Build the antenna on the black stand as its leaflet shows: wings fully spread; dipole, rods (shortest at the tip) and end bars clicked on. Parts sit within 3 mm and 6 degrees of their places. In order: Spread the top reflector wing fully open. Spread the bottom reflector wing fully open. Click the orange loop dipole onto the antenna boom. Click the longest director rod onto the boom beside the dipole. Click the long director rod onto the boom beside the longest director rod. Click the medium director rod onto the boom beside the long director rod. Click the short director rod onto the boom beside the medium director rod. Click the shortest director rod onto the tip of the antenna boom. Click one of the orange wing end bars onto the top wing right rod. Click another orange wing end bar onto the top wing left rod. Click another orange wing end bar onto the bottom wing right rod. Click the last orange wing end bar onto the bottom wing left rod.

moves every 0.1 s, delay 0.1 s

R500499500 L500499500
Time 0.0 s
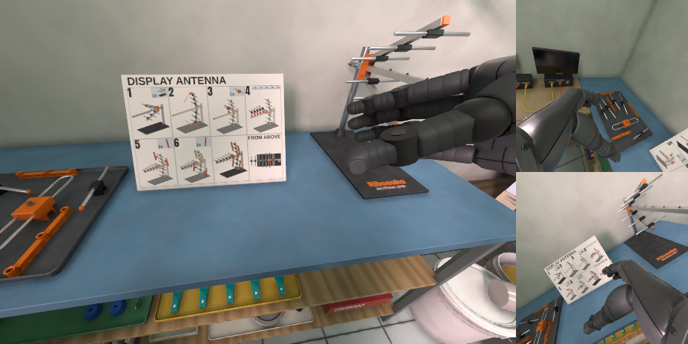C538 R521516287416542533541510591096t515488623i521606624m504606625r487607622l472604602e617532264 L408494240498562579600501502096t515512623i521394624m504394625r487393622l472396602e392515161 E498519

E490496
E466486
E433472
E401459
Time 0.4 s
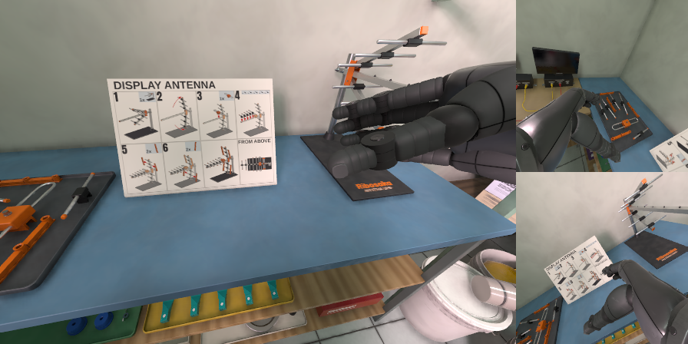C535 R514517289412542524530510595096t515488623i521606624m504606625r487607622l472604602e612533277 L407495230489562578599501514096t515512623i521394624m504394625r487393622l472396602e400516149 E491516

E380450
E376449
E389454
E416465
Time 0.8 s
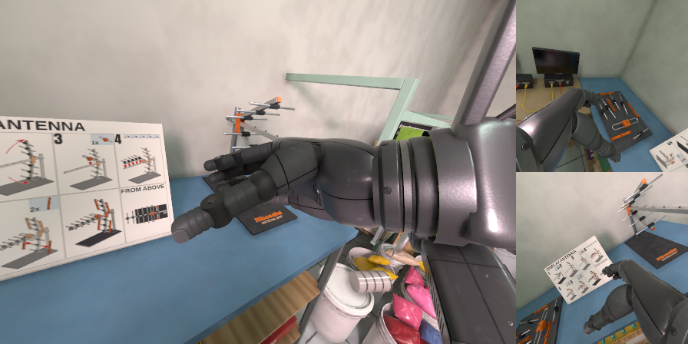C521 R487523288411542484487510599096t515488623i521606624m504606625r487607622l472604602e580539320 L415500189457562565584501555096t515512623i521394624m504394625r487393622l472396602e443521113 E465506

E451479
hold
hold
hold
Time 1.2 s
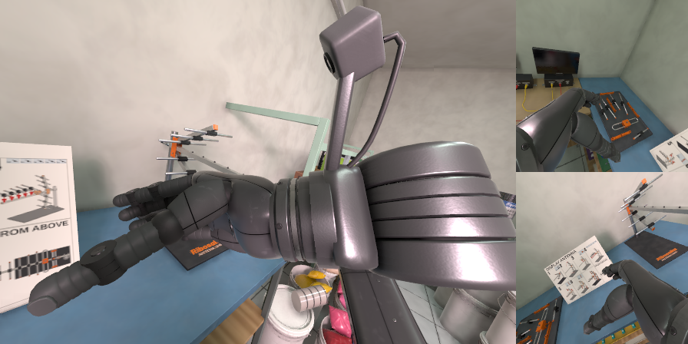C513 R474526284417542464465510593096t515488623i521606624m504606625r487607622l472604602e558542336 L426504171443562554569501572096t515512623i521394624m504394625r487393622l472396602e471525104 E452500

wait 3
R501498500 L501499500
R502493499e497497500 L502494498e508495498
R503485498501500501500e496491498 L503485497501500501500e515486495
R503477497e497485496 L504478497e518477493
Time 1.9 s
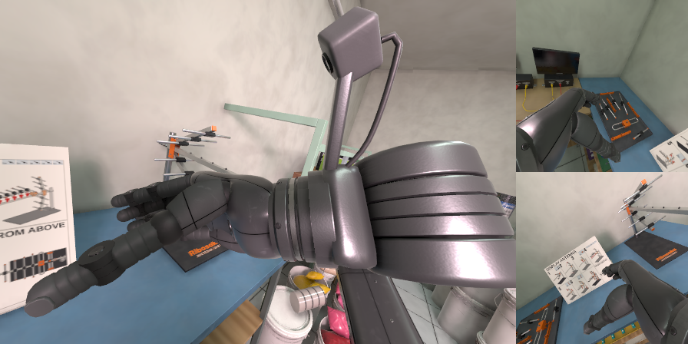C512 R474526284417542464465509593096t515488623i521606624m504606625r487607622l472604602e556542336 L426504171443562554569501572096t515512623i521394624m504394625r487393622l472396602e474524103 E451500

R502473497e498482495 L503475498e517470495
R500474499e500482495 L501475499e515470496
R499477501e503483495 L499477500e512471496
R499481501e505484495 L499480501e510473495
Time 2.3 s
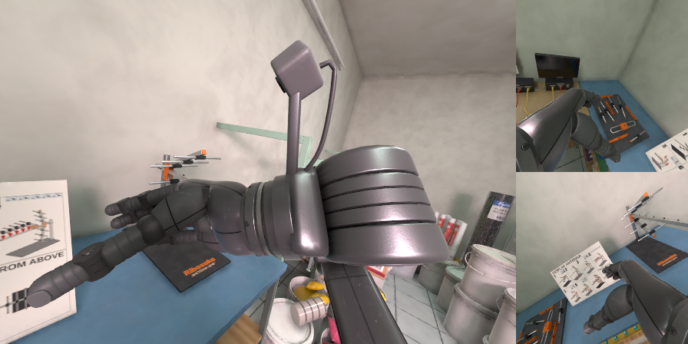C510 R468527289417542464464508593096t515488623i521606624m504606625r487607622l472604602e548547341 L422506176442561554568501573096t515512623i521394624m504394625r487393622l472396602e475526108 E451500

R499480501e504484495 L499479501e510472496
R499480501e504484495 L499480501e509472496
R499480501e504483495 L499479502e509471497
R499481502e504484495 L498480502e508472497
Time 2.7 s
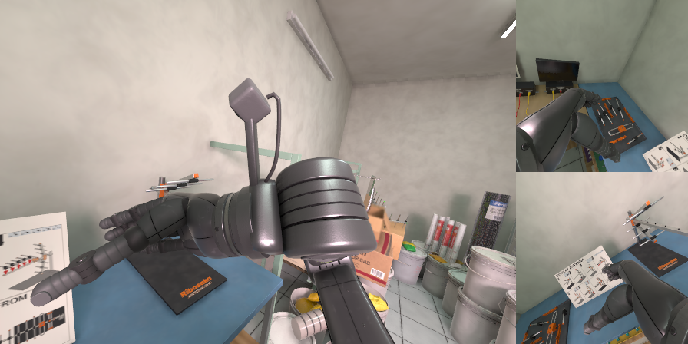C507 R460531295417542463463508592096t515488623i521606624m504606625r487607622l472604602e543552345 L415509182441561553568501573096t515512623i521394624m504394625r487393622l472396602e474524112 E451500

R498482502e503485496 L497480502e508472498
R497484502e503486496 L497483503e507473498
R497490502499500499500e504490497 L497489503499500499500e506476497
R498497503e502497499 L497496502e504487499
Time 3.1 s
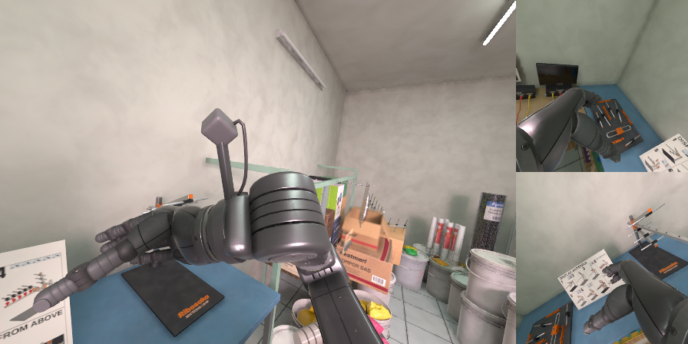C505 R454534301417542462462509592096t515488623i521606624m504606625r487607622l472604602e538558348 L409512187441561553567501574096t515512623i521394624m504394625r487393622l472396602e472523115 E451500

L498499502
hold
L499498501
R499499500
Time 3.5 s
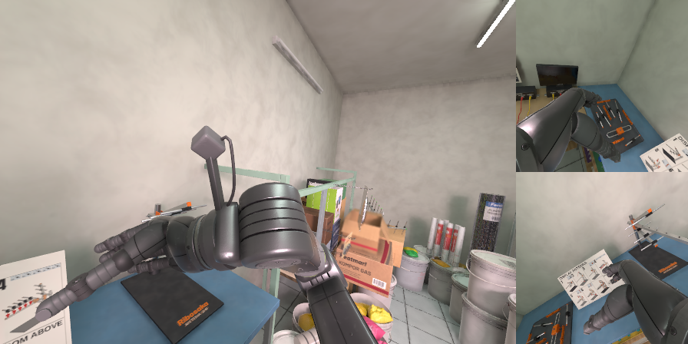C505 R453536302418542462463510592096t515488623i521606624m504606625r487607622l472604602e538560349 L408514188442562553567501574096t515512623i521394624m504394625r487393622l472396602e472524116 E451500

hold
B503494499
B509484496
B516473493
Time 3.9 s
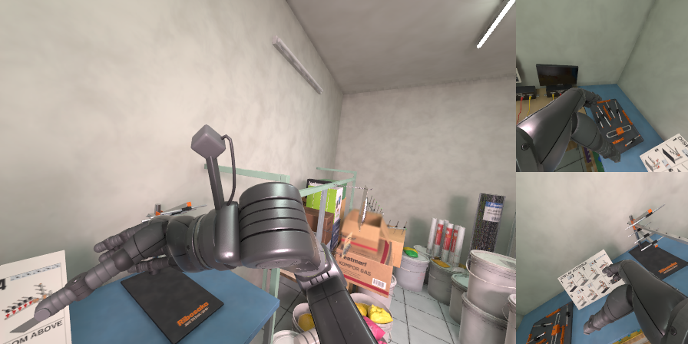C504 R453536302418542462463509592096t515488623i521606624m504606625r487607622l472604602e539560352 L408514188442562553567500574096t515512623i521394624m504394625r487393622l472396602e472524120 E451500

B522463491
B526456490
B529450488
B531447487
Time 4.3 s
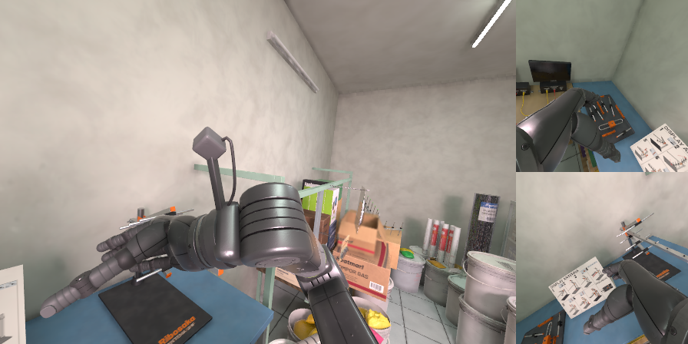C505 R453536303417542462463510592096t515488623i521606624m504606625r487607622l472604602e539560350 L408514189442562552567501574096t515512623i521394624m504394625r487393622l472396602e472523118 E451500

B531447487
B529449487
B527454489
B524459490
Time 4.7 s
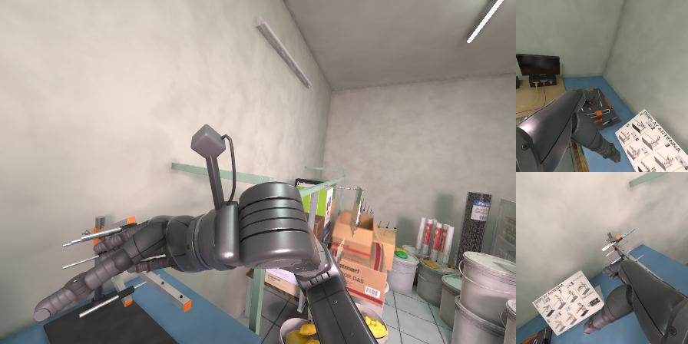C505 R453536301417542462463510592096t515488623i521606624m504606625r487607622l472604602e538559348 L408514188442562553568501574096t515512623i521394624m504394625r487393622l472396602e472524115 E451500

B518468492
B513478495
B506490498
hold
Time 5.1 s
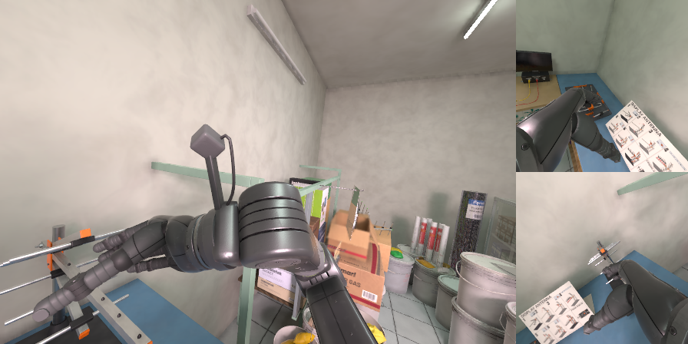C505 R453536301417542462463510592096t515488623i521606624m504606625r487607622l472604602e537559347 L408513188442562552567501574096t515512623i521394624m504394625r487393622l472396602e471524114 E451500

hold
hold
hold
hold
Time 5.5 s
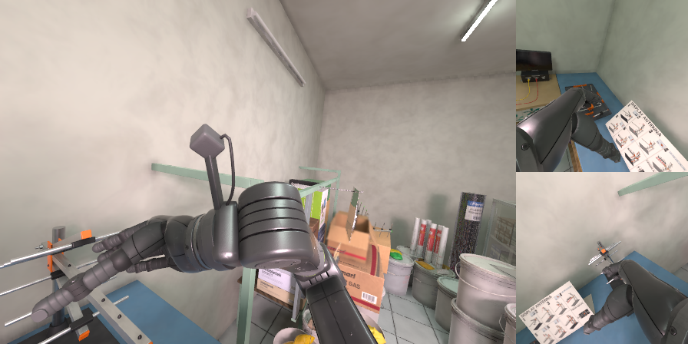C505 R453536302417542462463509592096t515488623i521606624m504606625r487607622l472604602e538560350 L408514188442562553567501574096t515512623i521394624m504394625r487393622l472396602e472524117 E451500

hold
hold
hold
E503502
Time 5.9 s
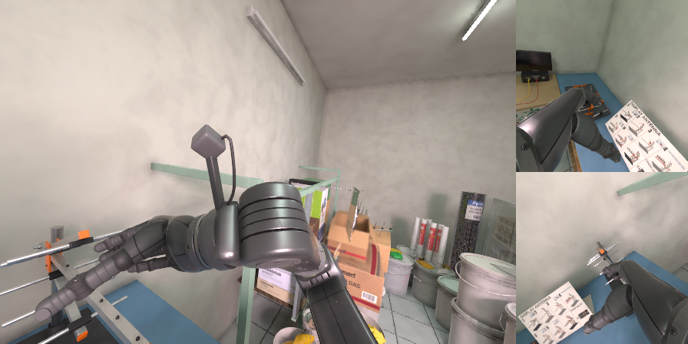C505 R453536302417542462463510592096t515488623i521606624m504606625r487607622l472604602e538560349 L408514188442562553567501574096t515512623i521394624m504394625r487393622l472396602e472524116 E451500

R499500501 E521511
E550525
E584542
E613556
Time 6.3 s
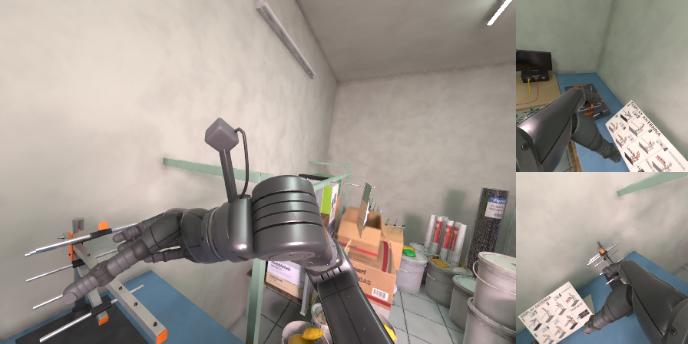C509 R462535307413542473474509596096t515488623i521606624m504606625r487607622l472604602e552558343 L404512199449562559576501565096t515512623i521394624m504394625r487393622l472396602e458522120 E459504

E631565
E635568
E626563
E603552
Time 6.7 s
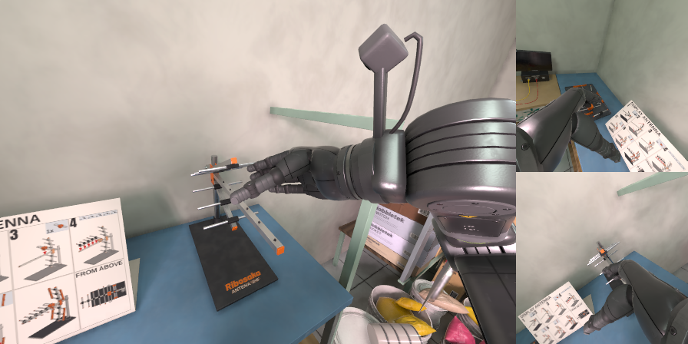C525 R503528315411542516522509597096t515488623i521606624m504606625r487607622l472604602e600552305 L401506247482562577598501522096t515512623i521394624m504394625r487393622l472396602e413516152 E486518

E571535
hold
hold
hold
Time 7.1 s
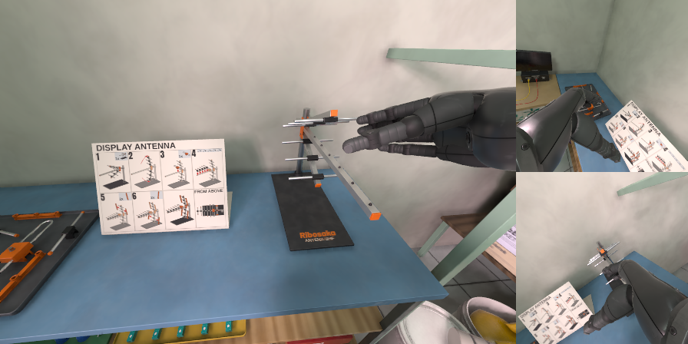C535 R534524309422542547555509583096t515488623i521606624m504606625r487607622l472604602e621548265 L415502282511562578599501486096t515512623i521394624m504394625r487393622l472396602e391512189 E508528

hold
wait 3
Lm500501500
Li498500500m500515500r500508501l500501501
Li496500500m500547485r500538496l502520507
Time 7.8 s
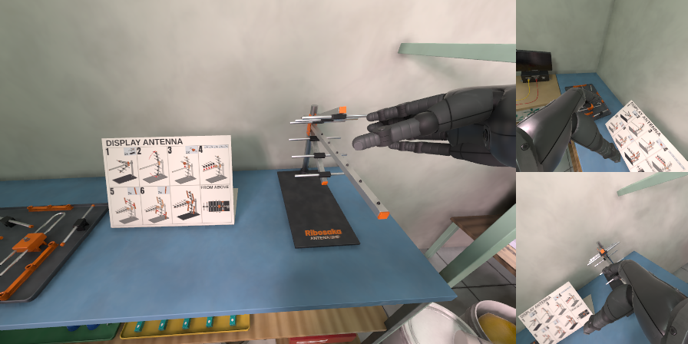C536 R536524308423542549557509582096t515488623i521606624m504606625r487607622l472604602e622547263 L416502283512562578599501484096t515512623i521394624m504395625r487393622l472396602e391512191 E509529

Li495500500m501554465r502562471l505552498
Lm502540454r502552451l507562471
Li498500500m502516466r503524452l505539452
Ll502512465
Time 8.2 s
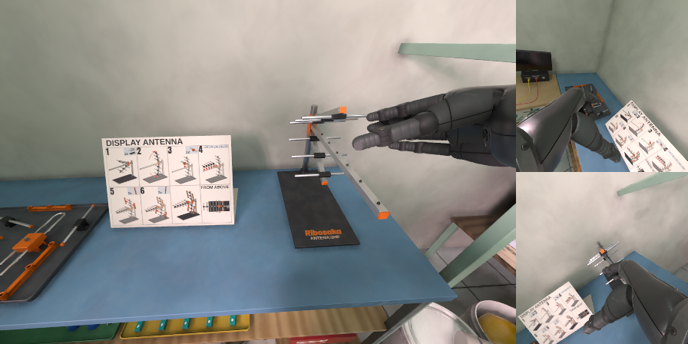C536 R536524308423542549557509582096t515488623i521606624m504606625r487607622l472604602e622547263 L416502283512562578599501484071t515512623i516396624m506455580r490460575l479462577e391512191 E509529

Lm501501495l500499484
hold
Lm500500499r500500499l500499497
Ri501500500r500492501l500499501
Ri502500500m501500500r500462496l502480507
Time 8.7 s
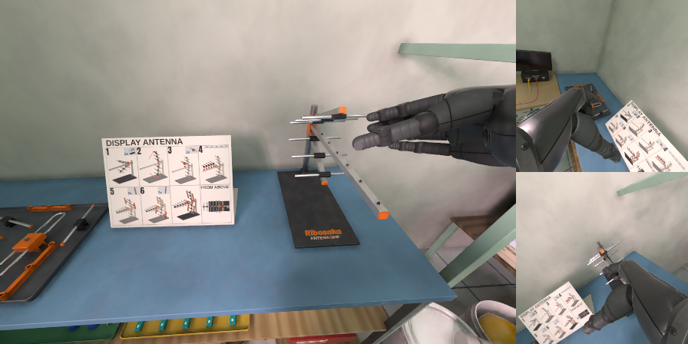C536 R536524308423542549557509582096t515488623i521606624m504606625r487607622l472604602e622547263 L416502283512562578599501484072t515512623i515394624m507456575r490460566l478461561e391512191 E509529

Rm502500500r502438471l505448498
Ri502500500m502500500r502448450l507438471
Rr503476452l505461452
Rl502488465
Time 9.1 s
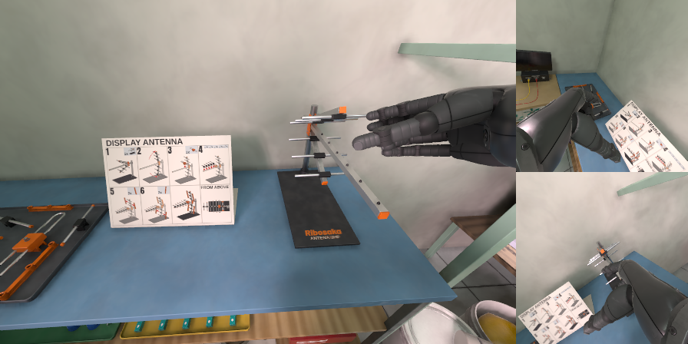C536 R536524308423542549557510582096t515488623i524605624m506606625r490541582l478541587e622547263 L416502283512562578599501484072t515512623i515394624m506456574r490460566l478461560e391512191 E509529

Rl500501484
hold
R505494500499498504500t500505501i500491501m500494500r500500499l500501497 L502505505499502500500t500495501i500505501e493502506
R514484497498494510500t500511501i500486501m500489500 L503514510497506499500t500489502i500510502e481507518
